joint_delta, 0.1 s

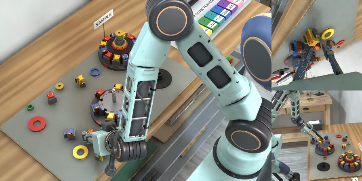R joints -13 36 37 140 -108 62 -5, 428 169 45, 69 -20 -69, 45 87 20, 45. Torso joints 306. Base. Camera -116 623 1106, 41 -49 -77, -77 -64 0

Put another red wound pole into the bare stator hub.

R501503498499496500501500 B500500500
